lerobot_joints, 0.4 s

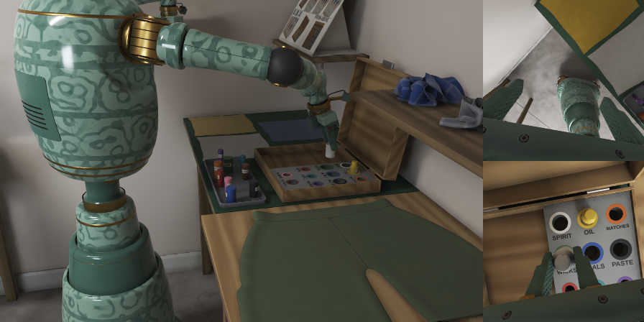R joints 79 57 -95 83 84 -71 85, 553 -426 113, 30 -17 -94, -49 -87 0, 29. L joints 100 48 -82 95 139 -127 92, 492 269 339, 0 0 -100, 0 -100 0, 110. Torso joints 383. Base. Camera -628 -1202 630, 66 65 -38, 70 -71 -1
{"right_j1.pos": 78.8, "right_j2.pos": 57.4, "right_j3.pos": -95.0, "right_j4.pos": 82.9, "right_j5.pos": 83.6, "right_j6.pos": -70.9, "right_j7.pos": 84.5, "right_grip.pos": 26, "left_j1.pos": 100.2, "left_j2.pos": 48.4, "left_j3.pos": -82.2, "left_j4.pos": 94.8, "left_j5.pos": 139.4, "left_j6.pos": -126.7, "left_j7.pos": 92.0, "left_grip.pos": 100, "t1.pos": 383.4, "forward.pos": 0.0, "left.pos": 0.0, "turn_left.pos": 0.0}

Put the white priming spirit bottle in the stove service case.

{"right_j1.pos": 78.8, "right_j2.pos": 50.3, "right_j3.pos": -94.2, "right_j4.pos": 65.6, "right_j5.pos": 88.2, "right_j6.pos": -66.8, "right_j7.pos": 71.8, "right_grip.pos": 24, "left_j1.pos": 100.3, "left_j2.pos": 48.4, "left_j3.pos": -82.2, "left_j4.pos": 94.8, "left_j5.pos": 139.5, "left_j6.pos": -126.7, "left_j7.pos": 92.0, "left_grip.pos": 100, "t1.pos": 383.1, "forward.pos": 0.0, "left.pos": 0.1, "turn_left.pos": 0.0}
